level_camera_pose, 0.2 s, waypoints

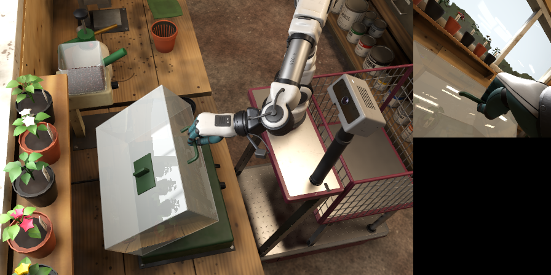R 24 870 565, -47 88 9, -88 -47 2, 0, tips 15 44 122, 17 51 124, 6 44 65, -10 42 57. Camera 2080, 6 83 56, 100 -7 0
R506718391453588509412453502000t500500500i500500500m500500500r500500500

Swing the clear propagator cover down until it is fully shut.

R516725394451586513414450507000t506535477i508464475m500501498r500500499
